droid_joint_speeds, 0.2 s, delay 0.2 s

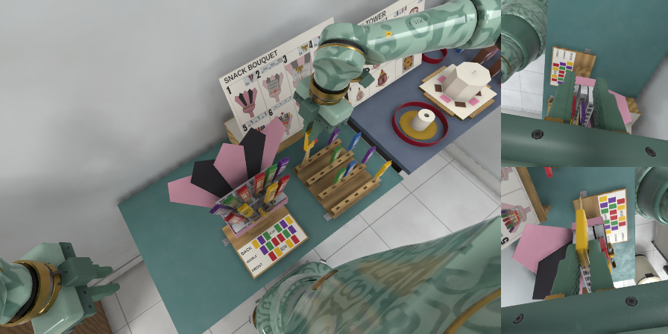R joints 90 48 -92 115 -120 97 128, 397 -174 388, -1 12 -99, -100 0 1, 12. L joints 101 76 -97 122 131 -100 -14, 358 312 437, 1 -18 -98, 100 -1 1, 22. Torso joints 496. Base. Camera 190 105 905, 38 -21 -90, -58 -82 -5

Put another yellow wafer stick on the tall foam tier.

[0.11, -0.85, -0.04, -0.54, -0.09, 0.22, 0.21, 0.90, 0.00, 0.00, 0.00, 0.00, 0.00, 0.00, 0.00, 0.80, 0.000, 0.000, 0.000, 0.00]
